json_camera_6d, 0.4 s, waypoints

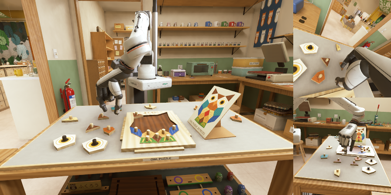R -162 52 609, 1 96 29, -89 -13 43, 26, tips 22 34 177, 22 100 178, 9 62 103, -14 58 93, -31 56 84. Base. Camera 1119, -1 -96 -27
{"arm": {"position": [-0.162, 0.052, 0.609], "rotation": [-0.453, 0.265, -0.851, -0.892, -0.129, 0.434], "gripper": 0.026, "thumb": [0.022, 0.034, 0.177], "index": [0.022, 0.100, 0.178], "middle": [0.009, 0.062, 0.103], "ring": [-0.014, 0.058, 0.093], "little": [-0.031, 0.056, 0.084]}, "base": [0.000, 0.000, 0.000]}

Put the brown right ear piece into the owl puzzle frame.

{"arm": {"position": [-0.229, 0.067, 0.573], "rotation": [0.038, 0.271, -0.962, -0.999, 0.013, -0.036], "gripper": 0.026, "thumb": [0.022, 0.033, 0.177], "index": [0.021, 0.100, 0.179], "middle": [0.009, 0.062, 0.105], "ring": [-0.014, 0.057, 0.094], "little": [-0.030, 0.055, 0.085]}, "base": [0.000, 0.000, 0.000]}
